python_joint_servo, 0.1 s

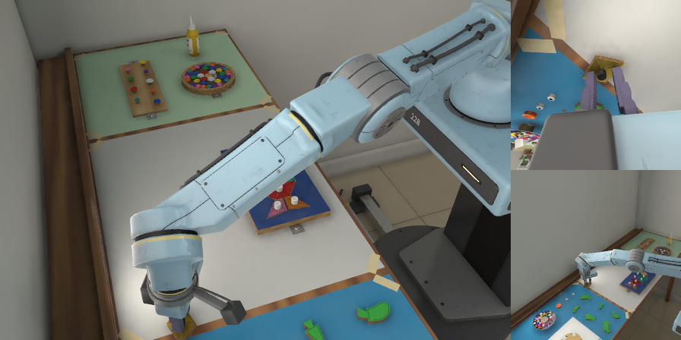R joints -22 83 -18 30 -5 79 20, 753 215 26, 3 -2 -100, -50 -87 0, 22. Torso joints 539. Base. Camera 774 637 690, -24 -71 -67, -94 33 -1
arm.servo_j([-0.381, 1.448, -0.315, 0.527, -0.084, 1.378, 0.354])
arm.gripper.move(0.022)
torso.move(0.539)
base.move(0.000, 0.000, 0.000)

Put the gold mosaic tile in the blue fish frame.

arm.servo_j([-0.384, 1.427, -0.315, 0.547, -0.086, 1.380, 0.350])
